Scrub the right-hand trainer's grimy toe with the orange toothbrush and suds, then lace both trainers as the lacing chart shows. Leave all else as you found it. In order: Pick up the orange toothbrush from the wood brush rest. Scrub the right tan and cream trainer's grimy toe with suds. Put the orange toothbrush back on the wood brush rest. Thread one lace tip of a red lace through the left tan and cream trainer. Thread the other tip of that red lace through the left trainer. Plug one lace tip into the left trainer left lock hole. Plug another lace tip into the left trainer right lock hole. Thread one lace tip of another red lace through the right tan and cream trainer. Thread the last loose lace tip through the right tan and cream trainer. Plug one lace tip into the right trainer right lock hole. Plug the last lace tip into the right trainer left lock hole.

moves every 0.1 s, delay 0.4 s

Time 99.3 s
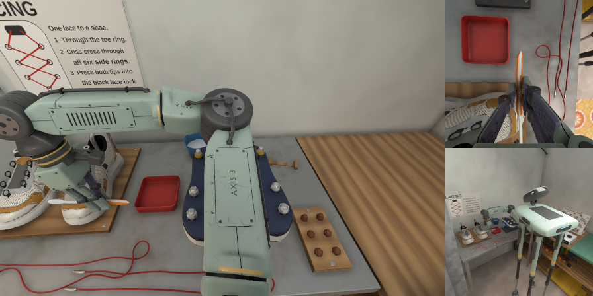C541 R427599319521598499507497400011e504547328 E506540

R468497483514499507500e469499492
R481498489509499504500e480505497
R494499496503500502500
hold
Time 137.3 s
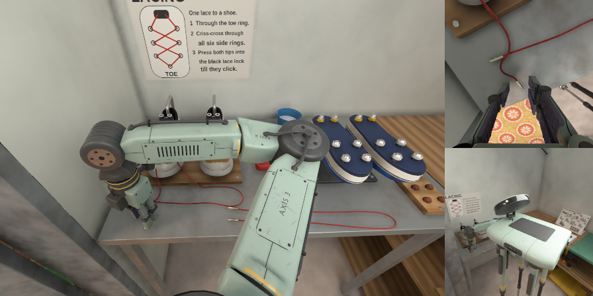C542 R452616316500600500589500454036e542563321 E483541

R500501503500545500500
R500500503500544500500e501484495
R500500502500544500500
R500500502500544500500
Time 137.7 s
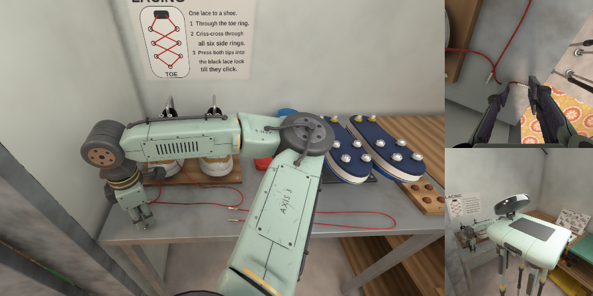C542 R452616317500600500542500409036e542558320 E483541

R499500502500544500500e500484495
R499500502500544500500
R500500502500544500500e500503501
R500500503500545500500
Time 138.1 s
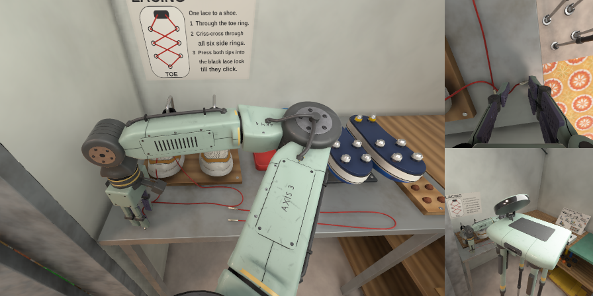C542 R452617318500600500477500403036e542551318 E483541

R500500503500544500500
R500500502501541500500e500503501
R499500501500526500500
Re500508503
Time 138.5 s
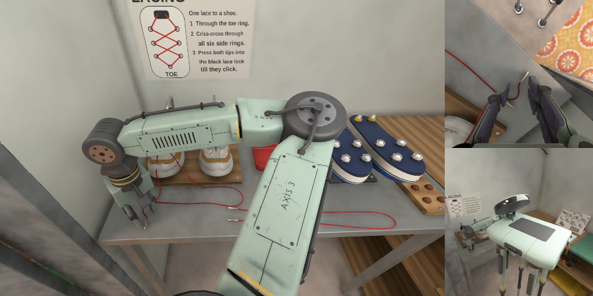C542 R451617318500600500428500431036e541547317 E483541

R500500500500501500500
hold
R500501500500498500482
R500503497500486500500
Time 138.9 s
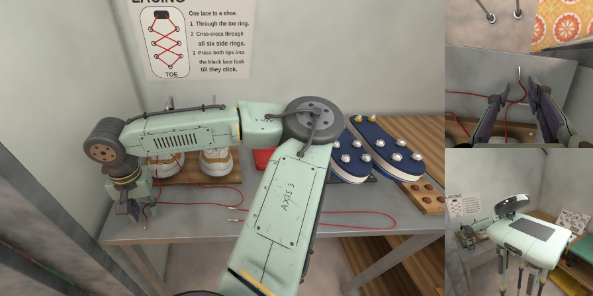C542 R451617319500600500401500487036e541549318 E483541

R499505495500475500500
R499506496500480500500
R500508499
R500509500
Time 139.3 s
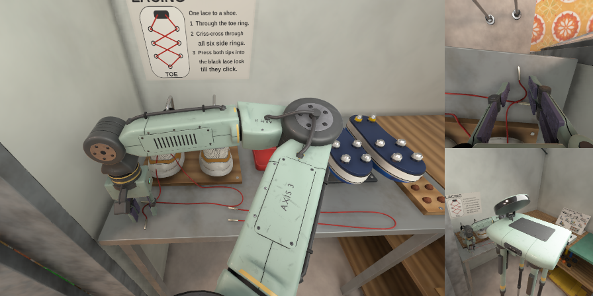C542 R451617319500600500401500487036e541550318 E483541

R500508500500500500482
R500505500
hold
hold
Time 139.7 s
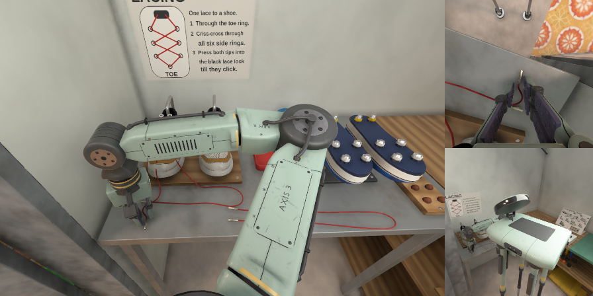C542 R451619318500600500407500463018e541554319 E483541

hold
hold
hold
hold
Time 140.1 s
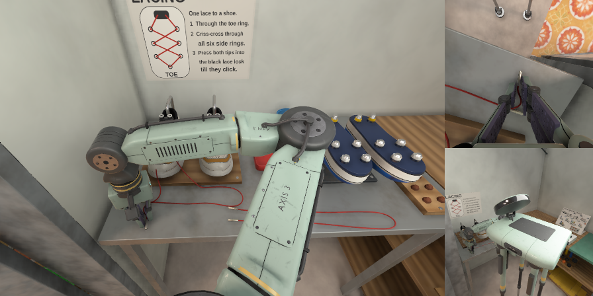C542 R451621318500600500407500463006e541555320 E483541

R500483504500499500500e499490497
R498465510500496500500e498484496
R493457524500486500500e492487500
R488460537500475500500e485494506
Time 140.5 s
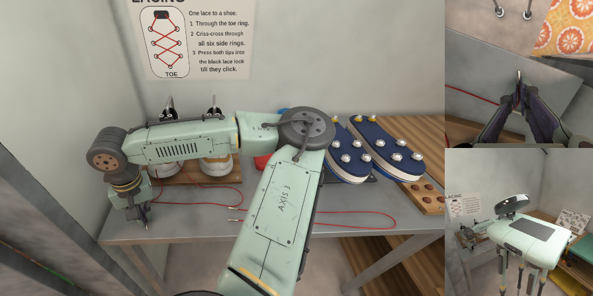C542 R451621318500600500407500463005e541555320 E483541

R486462547501469500500e481498509
R487464550503466501500e481500509
R492470553509464504500e492504505
R499476555514463507500e506508500
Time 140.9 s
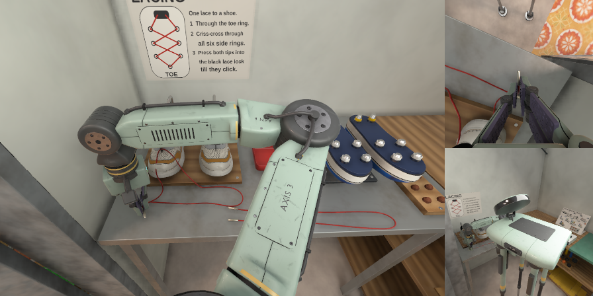C542 R450612321500600500409500458005e540551319 E483541

R507481557520464509500e520512494
R513486556524466509500
R520496544523475509500
R523505529519485509500
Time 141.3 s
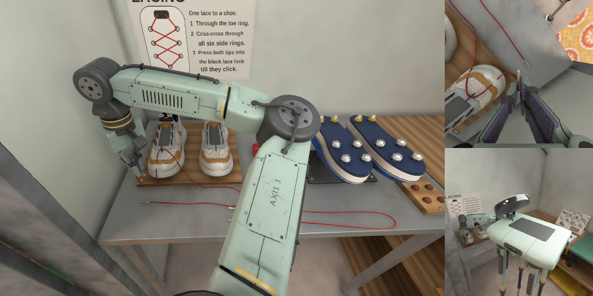C542 R445595344497600504443501418005e534551322 E483541

R516511518513493506500
R505512510506497503500
R500509505
R500504502501500500500
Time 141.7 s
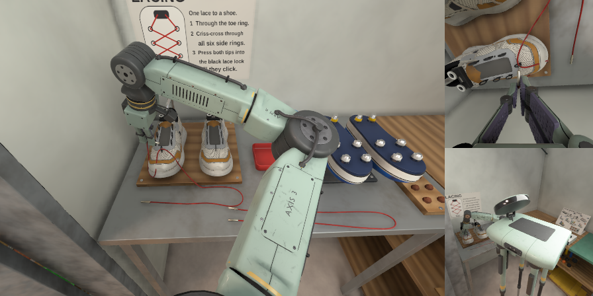C542 R450589365478594527483523404005e544558319 E483541

hold
hold
R503501500
R506502500
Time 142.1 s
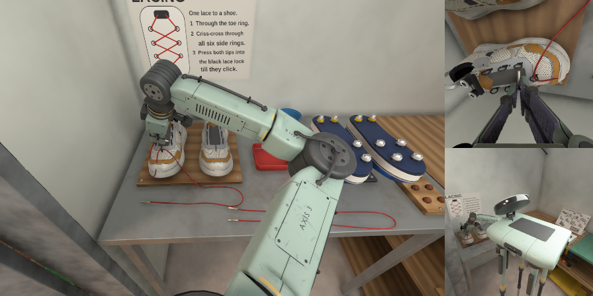C542 R454593371470588536489534407005e552566315 E483541

R507502500
R506502500500500501510
R504501500500500500504e504499497
R502499500500499499540e502495498
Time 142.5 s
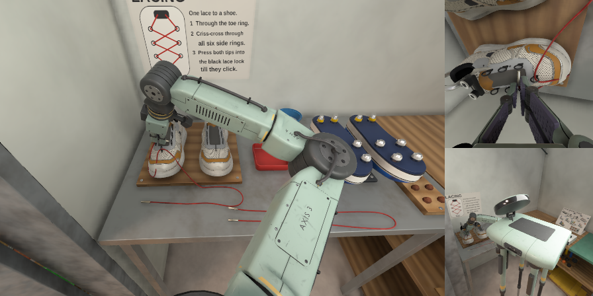C542 R454594371470588537488535407005e552567315 E483541

R503493497502494496538
R506488494505487492500
R507490494509477486500
R505496497512469482500
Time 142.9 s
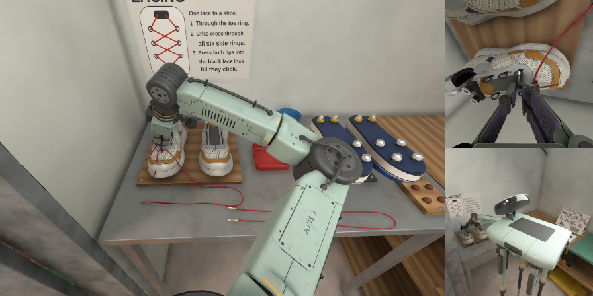C542 R457595371469588537488535407009e554568313 E483541

R504501499513465479500e499487498
R504501499513464478500
R504501498511464477500
R504502498510464477500
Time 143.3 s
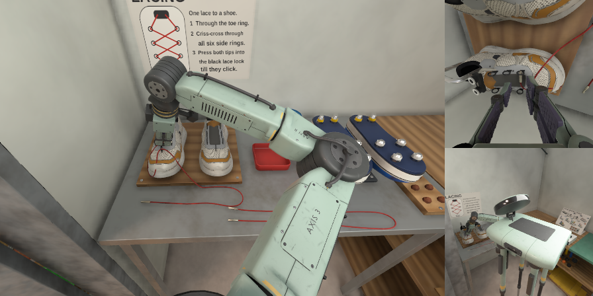C542 R459591369472588537504540408029e555564312 E483541

R504502498509464477500e498487498
R504501498509465477500e498485497
R504500498508465476500e497485498
R504501499507467477500e497489499
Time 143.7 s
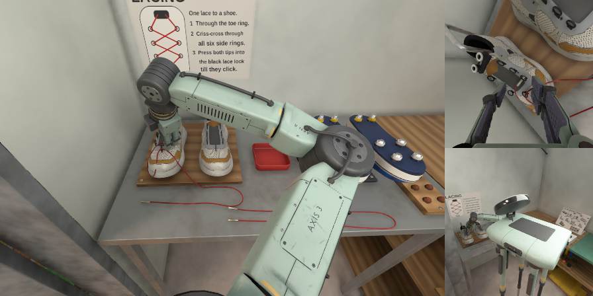C542 R461591368481589542566543438048e554559312 E483541

R502500499504478485500e499493499
R501500500
hold
hold
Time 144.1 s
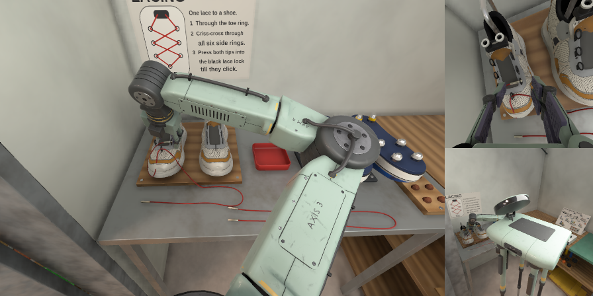C542 R462592367489588545597519487048e553554311 E483541

R498507503
R495513506
R495514507
R498510505
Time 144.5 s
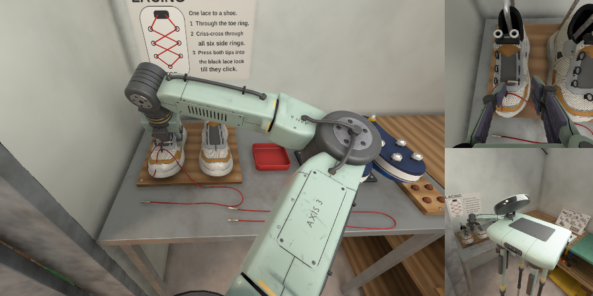C542 R463592367492588547600506507048e553552311 E483541

R502505503500499501500
R506501502500499502500
R508501501
R509501501
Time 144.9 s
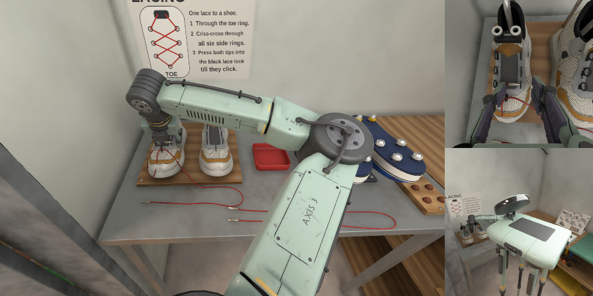C542 R462596369492588546600506506048e552554312 E483541

R508500500501502496500
R508497499501504492500
R505489494500502497500
R501482491499498504500e508495492
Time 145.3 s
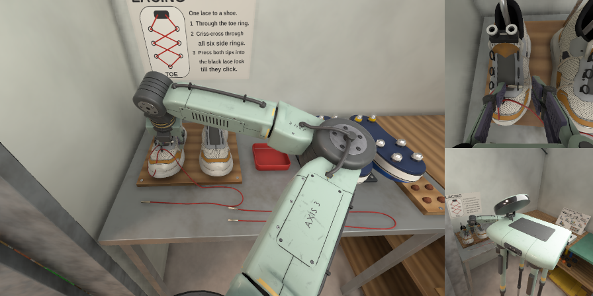C542 R463597370489588546599508507048e554556311 E483541

R500486493
R500495498500499501500
hold
hold
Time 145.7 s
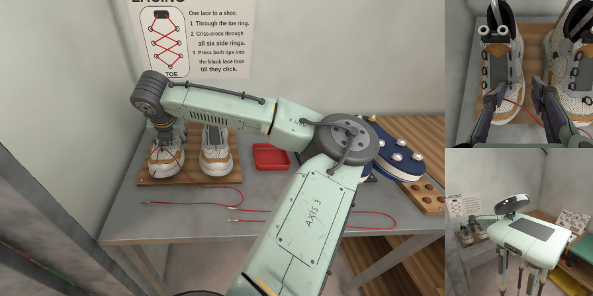C542 R466595369495588547600503505048e554553311 E483541

R501501499500513510474
R502501499500527519500
R503501500499532522500e510513495
R504501500498532523500
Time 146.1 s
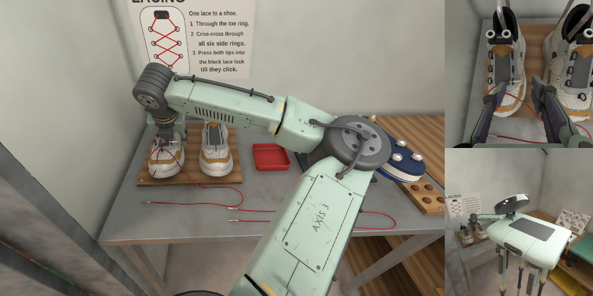C542 R466592367491588547600506507048e556553309 E483541

R503502500498531523500
R503502500497531523500e509515495
R503502499496531524500
R503501499496531524500
